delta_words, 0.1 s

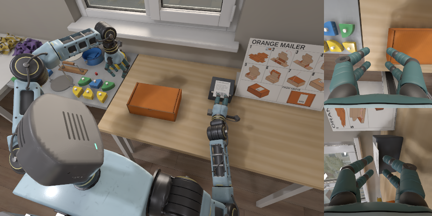R 242 743 571, 28 17 94, -5 98 -16, 20, tips 18 -18 131, 19 18 131, -19 18 131, -19 -19 131. L -256 628 677, 0 100 0, 96 0 -26, 35, tips 19 26 131, 19 -25 131, -19 -26 131, -19 25 131. Base. Camera 821, -6 81 58, 100 7 0

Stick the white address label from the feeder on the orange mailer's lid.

R right 4 down 1 away 15 tipaway 0 close 9t500505500i500495500m500495500r500505500 L right 0 open 1t500500500i500500500m500500500r500500500 B500500500
